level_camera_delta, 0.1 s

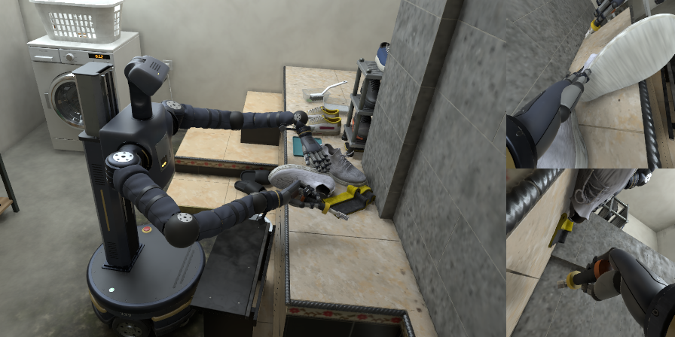R 269 773 1049, 96 11 -27, 28 -17 94, 9, tips 16 31 125, 24 61 126, 5 49 121, -10 43 56, -22 42 51. L 293 848 1398, 8 98 -17, -41 19 89, 29, tips 56 -104 74, 27 -144 97, 4 -153 102, -18 -145 97, -40 -123 85. Base. Camera 1564, 3 53 85, 100 -6 0

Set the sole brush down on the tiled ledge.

R501510497483506497491t504519494i497481493m500499500r500499500l500500500 L499510503504501502485t500500500i501516515m500500500r500500500l500500500 B500500500
